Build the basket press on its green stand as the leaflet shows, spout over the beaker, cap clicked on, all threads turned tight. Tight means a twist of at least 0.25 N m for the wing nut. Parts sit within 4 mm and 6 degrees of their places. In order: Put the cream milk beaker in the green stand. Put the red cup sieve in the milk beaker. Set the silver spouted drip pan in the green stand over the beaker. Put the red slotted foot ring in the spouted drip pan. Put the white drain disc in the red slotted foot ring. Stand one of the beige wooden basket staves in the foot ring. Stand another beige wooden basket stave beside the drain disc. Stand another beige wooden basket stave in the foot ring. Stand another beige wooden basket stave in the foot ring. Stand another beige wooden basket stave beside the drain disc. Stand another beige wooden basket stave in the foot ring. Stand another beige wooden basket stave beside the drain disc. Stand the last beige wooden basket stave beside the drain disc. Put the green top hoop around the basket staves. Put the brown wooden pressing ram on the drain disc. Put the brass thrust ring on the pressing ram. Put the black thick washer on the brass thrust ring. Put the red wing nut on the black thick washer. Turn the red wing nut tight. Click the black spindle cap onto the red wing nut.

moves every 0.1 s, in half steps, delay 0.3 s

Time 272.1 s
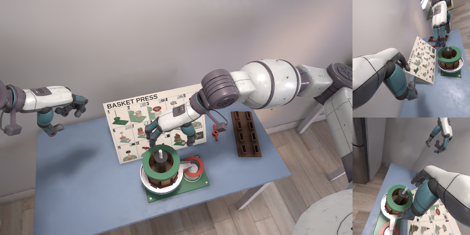C556 R510674342495599490400495499094t522502653i530616654m506616654e646646380 L429652345502600500437501422023t524472633i525412635m508446593e410623218

R589536550494504499500t500511500i500489500m500489500e606512457
R587540554494504499500t500511500i500489500m500489500e600508454
R584546554496506501500t500510500i500489500m500489500
R581550554497506500500t500509500i500489500m500489500
R578552556497506500500t500507500i500495500m500496500
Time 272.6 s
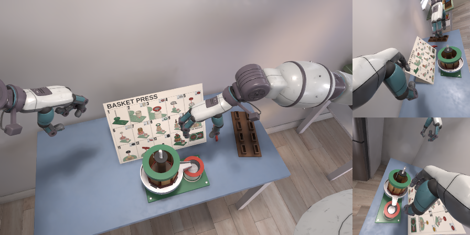C556 R534682355494599486400494502060t521518653i530599654m506598654e675649370 L429652345502600500437501422023t524472633i525412635m508446593e410623217

R574558557496504501500t500501500i500495500m500496500
R568564556496504501500t500502500
R564568557496504501500t500499500i500499500m500499500e548498464
R558572559497504500500t501509499i500494499m500497500
R551578560497504500500t500501500i500499500m500499500
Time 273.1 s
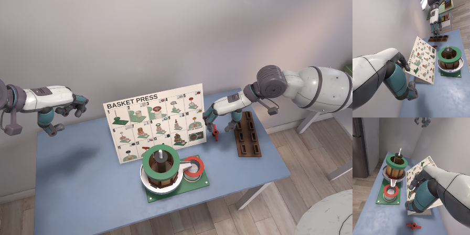C556 R554696370492598483401493507041t521526653i530588654m506588654e695651357 L429652344502600500437501422023t524472633i525412635m508446593e410623217

R541582557497504500500t500504500i500497500m500499500
R530586555t499498501i500502501
R519584551500502500500m500501500
R507578542
R497568535t500499500i500501500
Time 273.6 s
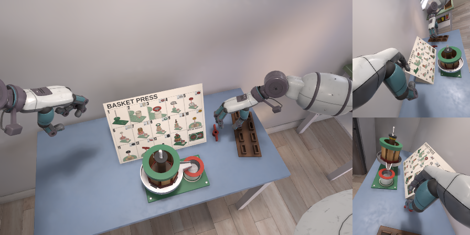C556 R566717385491597480401492510035t522531653i530585654m506587654e700654352 L429652345502600500437501422023t524472633i525412635m508446593e410623218

R486564531e472524516
R481562527e469524519
R475556524e466526518
R473550518
R481528512
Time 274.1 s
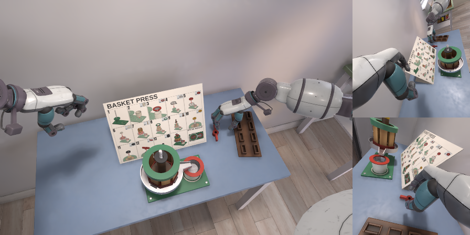C556 R564735394490597480401492511038t521529653i530587655m506587654e694662355 L429652345501600500437501422023t524472633i525412635m508446593e410623218

hold
hold
R500498497
hold
hold
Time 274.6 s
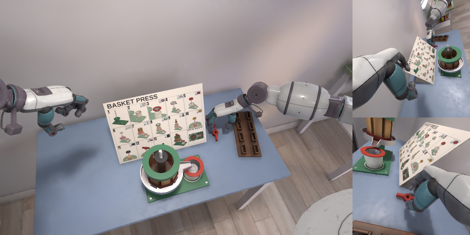C556 R561742397491598480401493511038t521529653i530587655m506587654e689666357 L429652345502600499437501422023t524472633i525412635m508446593e410623218

R494520499
R490538497
R489544496
R493534498
R496520498
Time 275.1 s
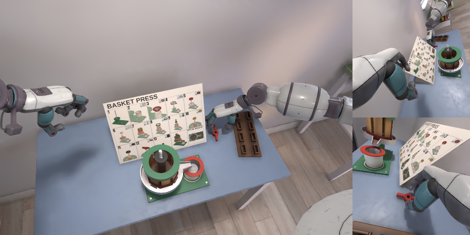C556 R560746396491598480401493511038t521529653i530587655m506587654e688668358 L429652344502600499437501422023t524472633i525412635m508446593e410623218

hold
hold
R500502500
Rt500502500i500497500m500499500
Rt500505500i500494500m500496500
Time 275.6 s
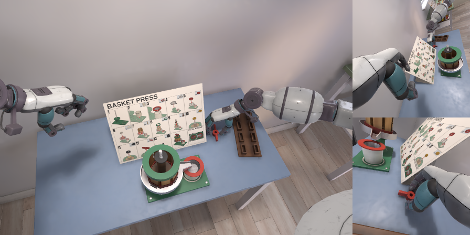C556 R559751396491598480401493511038t521529653i530587655m506587654e687670358 L429652344502600500437501422023t524472633i525412635m508446593e410623218

Ri500494500
Rt500505500i500494500m500496500
Rt500505500i500494500m500496500
Ri500494500m500496501
Rt500505500i500499500m500496501
Rt500500499i500500499m500495500
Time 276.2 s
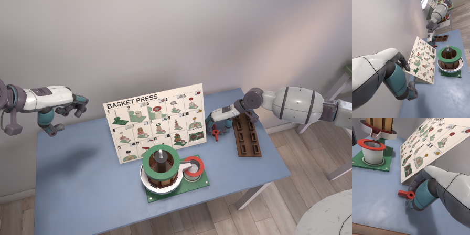C556 R559751396491598480401493511027t522534653i530580655m506582654e687670358 L429652345502600500437501422023t524472633i525412635m508446593e410623218

Rm500494499
Rm500494499
Rm500495500
Rt500504500i500497500m500499500
Rt501513498i500492498m500498499
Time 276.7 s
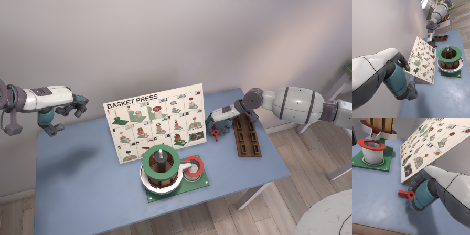C556 R559751396491598480401493511023t522534653i530580655m506575654e687670358 L429652345502600499437501422023t524472633i525412635m508446593e410623218

Rt502522494i500487496m500495497
R500500500t502523493i500485495m501494497
R500490500t502523493i499484495m501492497
R504476499
R511456494
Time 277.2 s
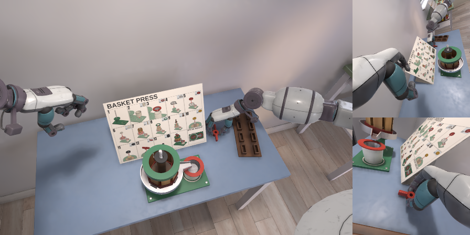C556 R559751396490598480401493511019t521537653i530578655m506574654e687670358 L429652345502600499437501422023t524472633i525412635m508446593e410623218

R517442489t502517496i500488497m500495498e524466495
R523432480t502518495i500487496m500494498
R524424472t502521494i500486495m500494497
R520414460t502523493i499484495m500493497
R515406451
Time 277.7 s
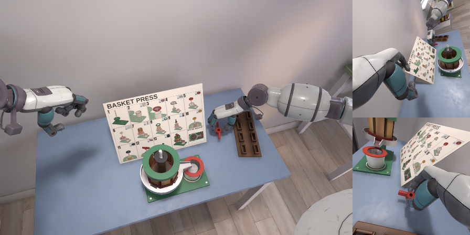C556 R562739393490598481401492511019t522536653i530578655m506573654e692663356 L429652345502600500437501422023t524472633i525412635m508446593e410623218

R506404445499496498500
R496404445499492498500e516464495
R485408444497484500500e504472505
R476410443497478500500e487482515
R466412443497470500500e471490527
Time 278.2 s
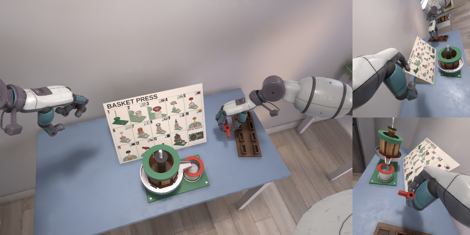C556 R565716381491598481401493509019t521536653i530578655m506573654e701654352 L429652344502600500437501422023t524472633i525412635m508446593e410623218

R456416443498466501500
R449420446498464501500
R443426448499462498500
R438434452499462498500
R435440454497462500500e407498556
